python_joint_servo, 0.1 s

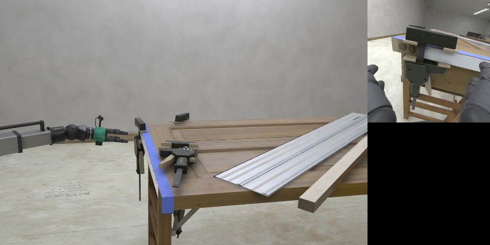R joints -74 86 109 112 23 -33, 392 838 748, 61 78 -15, 79 -58 22, 126, tips 19 -99 128, 18 100 130, -18 96 135, -18 -100 131. Torso joints 454. Camera 1513 -360 1254, -53 81 -26, 84 55 2
arm.servo_j([-1.284, 0.086, 0.109, 1.950, 0.407, -0.572])
arm.gripper.move(0.126)
arm.move_thumb(0.019, -0.099, 0.128)
arm.move_index(0.018, 0.100, 0.130)
arm.move_middle(-0.018, 0.096, 0.135)
arm.move_ring(-0.018, -0.100, 0.131)
torso.move(0.454)

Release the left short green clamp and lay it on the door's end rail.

arm.servo_j([-1.284, 0.085, 0.109, 1.909, 0.401, -0.533])
arm.move_middle(-0.018, 0.100, 0.130)
arm.move_ring(-0.018, -0.100, 0.130)
torso.move(0.426)
